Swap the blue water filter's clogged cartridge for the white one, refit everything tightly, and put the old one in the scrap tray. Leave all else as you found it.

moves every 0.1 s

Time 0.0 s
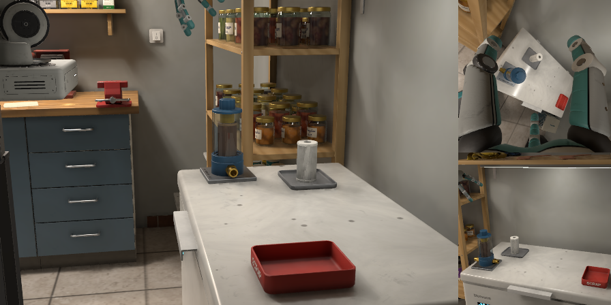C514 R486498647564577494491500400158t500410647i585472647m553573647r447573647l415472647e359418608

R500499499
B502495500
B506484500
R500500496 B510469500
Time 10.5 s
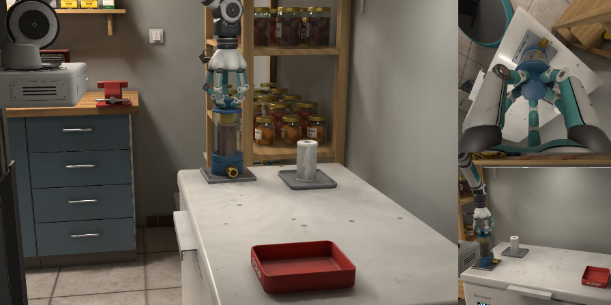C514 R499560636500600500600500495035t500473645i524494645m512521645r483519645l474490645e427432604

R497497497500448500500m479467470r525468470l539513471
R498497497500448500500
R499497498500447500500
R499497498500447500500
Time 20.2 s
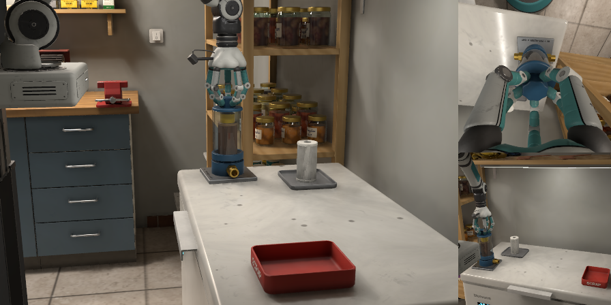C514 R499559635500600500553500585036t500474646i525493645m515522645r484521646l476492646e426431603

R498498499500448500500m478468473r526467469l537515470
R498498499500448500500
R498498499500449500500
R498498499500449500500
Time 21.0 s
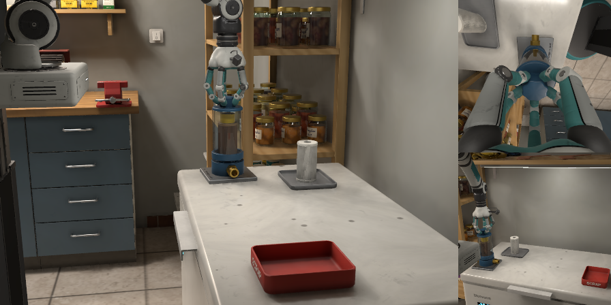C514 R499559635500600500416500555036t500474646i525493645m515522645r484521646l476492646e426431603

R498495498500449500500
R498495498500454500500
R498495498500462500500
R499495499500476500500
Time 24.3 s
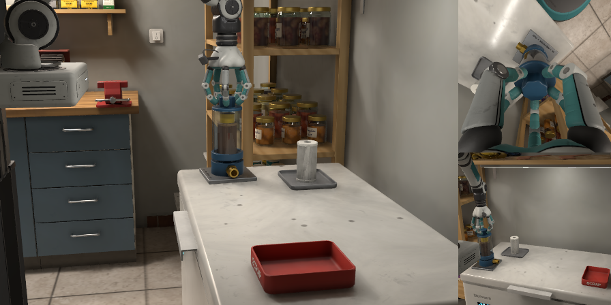C514 R498558635500600500515500599052t500466646i533490646m520527646r480527646l467490647e426431603

R499499499501534500500
R499499499500519500500
hold
R499499499500501500500
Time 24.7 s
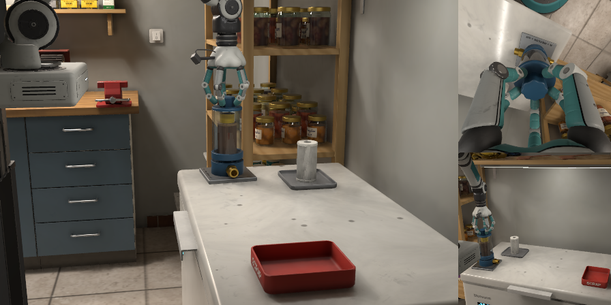C514 R498558635500600500538500592052t500466646i533490646m520527646r480527646l467490647e426431603

hold
hold
R499499498500498500500t500501500i499500500m499499500r501499500l502500500
R499499499500496500500t500504500i496501500m497496500r503496500l505501500
R499499499500496500500
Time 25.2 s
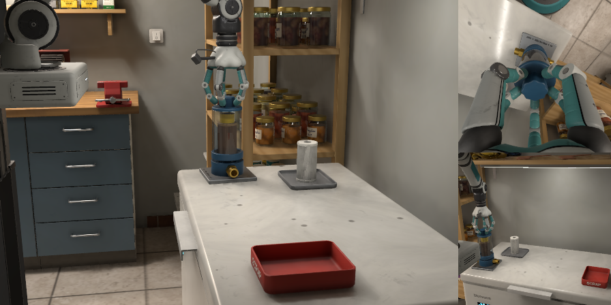C514 R498558635500600500535500594047t500468646i531490646m518525647r482526647l470490647e426431603

R499499499500497500500t500504500i496501500m497496500r503496500l505502500
R499499499500497500500t500504500i496501500m497496500r503496500l505502500
R499499499500494500500t500504500i496501500m497496500r503496500l505502500
R499499498500485500500t500499501i496501501m500499500r500500499l500500499
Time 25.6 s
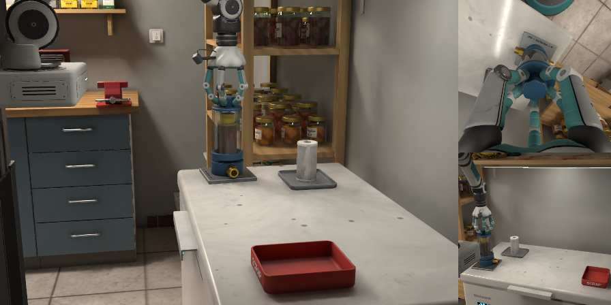C514 R498558635500600500527500596041t500472647i527491647m516523647r483523647l473491648e426431603

R499499498500474500500t500505498i493502497m495493496r505493496l509503496
R499499499500461500500t500518491i477507487m485478486r516479486l525509486
R499499499501452500500t500524487i470509480m481472479r520473480l533511479
R499498499501448500500t500523487i469510479m481471478r521473479l533512478
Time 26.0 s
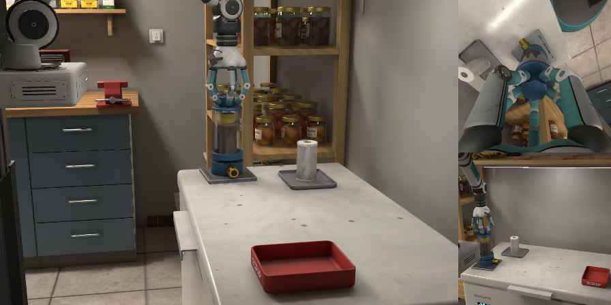C514 R498558635500600500467500594037t500473646i525492646m514522646r484521646l475491646e426431603

R499498499500447499500t500526485i466510476m479469475r523471476l536514475
R499497499500446499500t500528483i463511473m478466471r525468472l538515471
R499497499500447500500t500529482i462511471m477465469r525467470l540515469
R499496499500447500500
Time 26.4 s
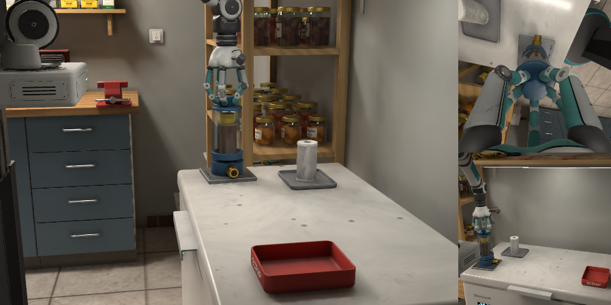C514 R498558635500600500409500543036t500474646i525492646m515521646r484521646l476491646e426431603

R499495498500448500500
R499496498500455500500
R500497499500465500500
R499498499500481500500
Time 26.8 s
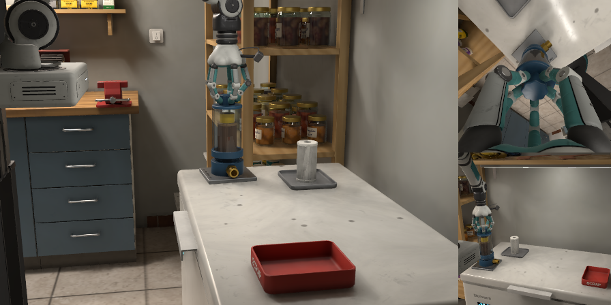C514 R499557635500600500401500484036t500474646i525492646m515521646r484521646l476491646e426431603

R499499499500494500500
Rt500527484i464511474m478468473r524469473l537514472
Rt500521488i471509482m482473480r520475481l531512480
R499497498t500521489i472508483m482474481r519476482l530512481
R499488498t500522488i470509481m481472479r520474480l532513479
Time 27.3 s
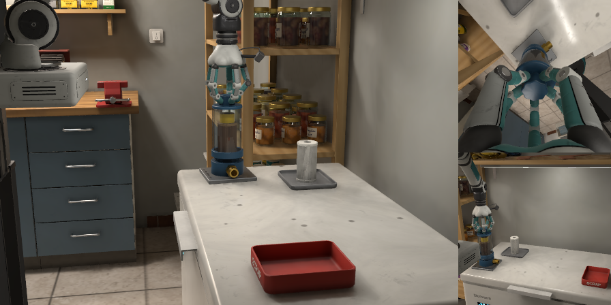C514 R498557635500600500402500482036t500474646i525492646m515522646r484521646l475491646e426431603

R499477499t500525485i466510477m479469475r522471476l535514475
R499465499t500528483i463511473m477467471r524468472l538515470
R499458499t500529481i462512471m476466469r525467469l540515468
R499454499
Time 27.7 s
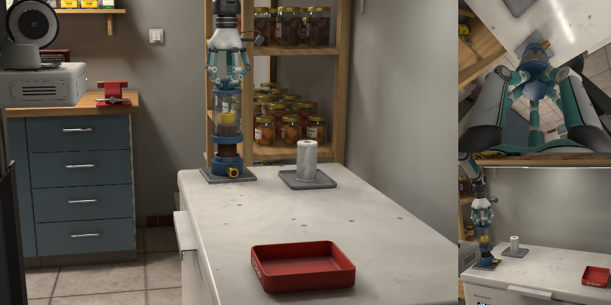C514 R498544635500600500402500482036t500474645i525492646m515522646r485521646l476491646e419427600

R499454499t500529482r525467470
R499456498
R499459497
R499469490500503500500
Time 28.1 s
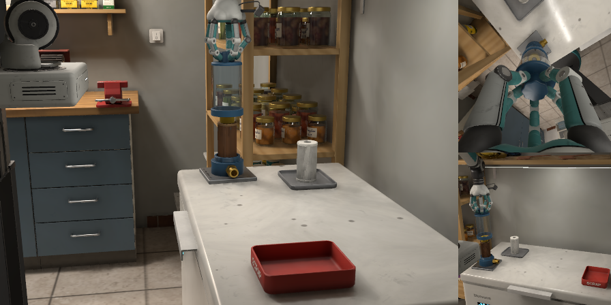C514 R498525635500600500402500482036t500474645i525493645m515522646r484521646l476491646e412423597

R499480481500506500500
R498493469500510500500
R497505459500513500500
R497516453500515500500
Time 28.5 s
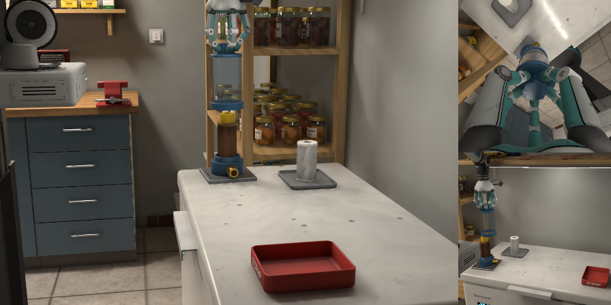C514 R498522623500600500400500496036t500474645i525493645m515522646r484521646l476491646e408421593

R497526452500516500500
R497535455500515500500
R497540459500514500500
R497544463500512500500
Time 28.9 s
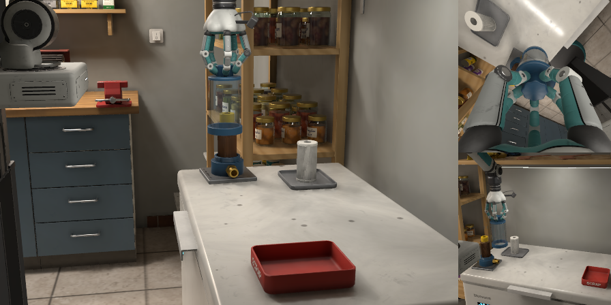C514 R497537604500600501402500519036t500474645i525493645m515522646r484521646l476491646e411422589

R497546466499511500500
R497547470499510499500
R498546474500509499500
R498544483500505500500
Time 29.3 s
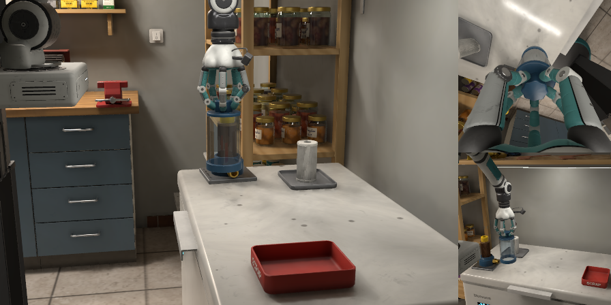C514 R496558591500600501406500533036t500474645i525493645m515522646r484521646l476491646e421426586

R499541492499502500500
R499531498
R499520500500500499500
R498509500t500528483i462511472m477465469r526467469
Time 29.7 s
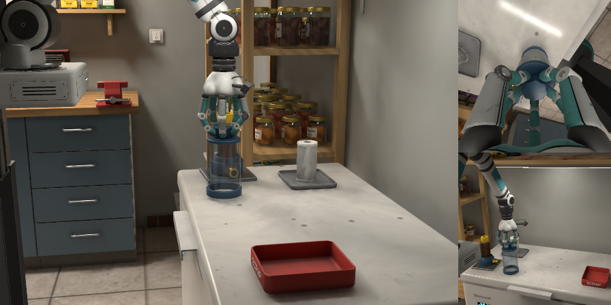C514 R497572589500600500406500535036t500474645i525493645m515522646r484521646l476491646e431431586

R498502499
hold
hold
R499500499500498500500t500522488i470509481m481472479r521474479l532512478
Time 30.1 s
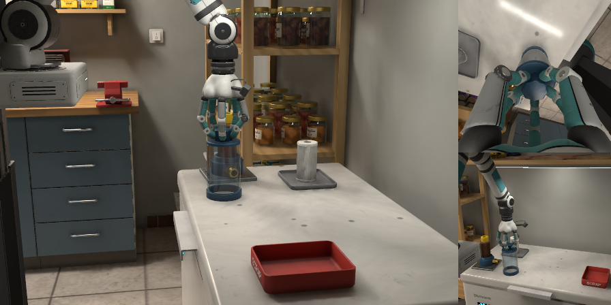C514 R496573589500600500406500535036t500474645i525492646m515521646r485521646l476491646e431432586

R499500499500497500500t500508497i489503496m493489495r508490495l512505495
R499500500500497500500t500499500i500500501m500500501r500500501l500500501
R499500500500497500500i501500500m500501500r500501500l499500500
Rt500500499r500500499
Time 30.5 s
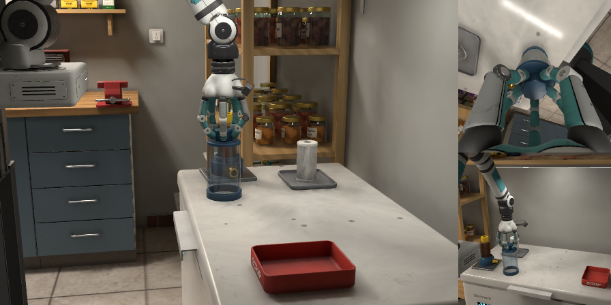C514 R496573589500600500405500531040t500471646i527491647m516523647r484522647l474490647e431432586

R499500499500499500500t500500499i500500499m500500499r500500499l500500499
R498499499500498500500t500498499i502500499m501502499r499502499l498500499
R498496499t500493500i506498500m505506500r495506500l492498500
R499487500t500488501i511496500m508510500r492511500l487497500
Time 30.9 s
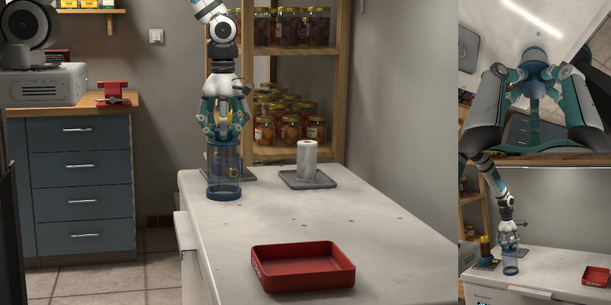C514 R496572589500600500404500529049t500467646i531490646m519526646r481526646l469489646e431431586

R499479503500499498500t500490501l489497500
R499478512501497494500m504505500r496506500l494498500
R499481524501495490500
R500488538502493486500
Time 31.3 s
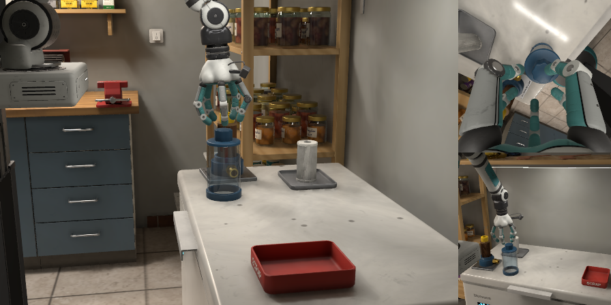C514 R497563597511599501403511524066t500459646i539487646m524533646r476533646l461487646e422427588

R500495547503491485500
R501498552502490492500
R502497554501490501500
R503498553498490508500
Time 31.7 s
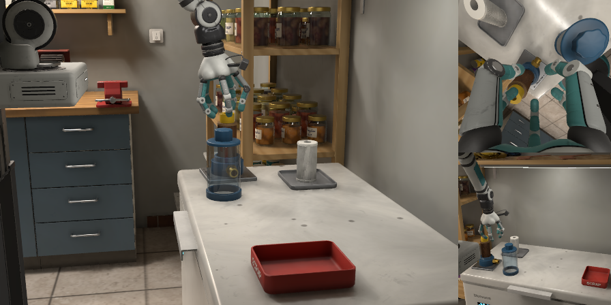C514 R498562620517598505402517510066t500459646i539487646m524533646r476533646l461487646e419426595

R503498548497491513500
R503498537496493513500
R501498525497495510500
R500498512499497505500
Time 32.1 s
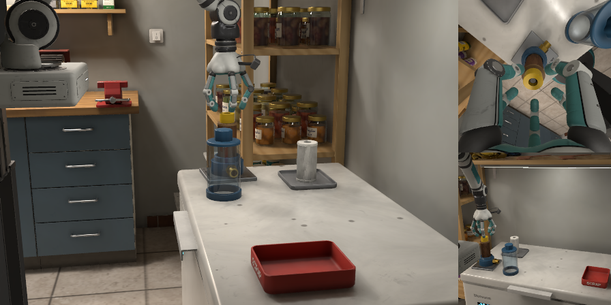C514 R498562635501600500400501500066t500459646i539487646m524533646r476533646l461487646e427432603

hold
R499499499
R499499499500500500500
hold
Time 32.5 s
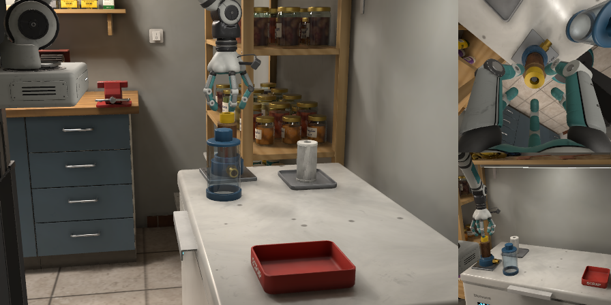C514 R498562635500600500400500499066t500459646i539487646m524533646r476533646l461487646e428432604

hold
hold
R499503498t500503500i498501500m498498500r501498500l503501500
R499508499t500504500i496501500m497496500r502497500l504502500
R499510499t500504500l504502500
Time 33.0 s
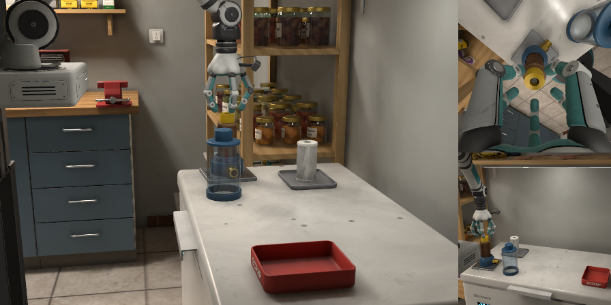C514 R498564635500600500400500499062t500461646i537488646m523531646r476532646l463488646e429433604

R499509499t500504500i496501500m497496500r502497500l504502500
R499508499t500504500i496501500m497496500r502497500l504501500
R498508499t500504500i496501500l504501500
R498508499t500504500i496501500m497496500r502497500l504501500
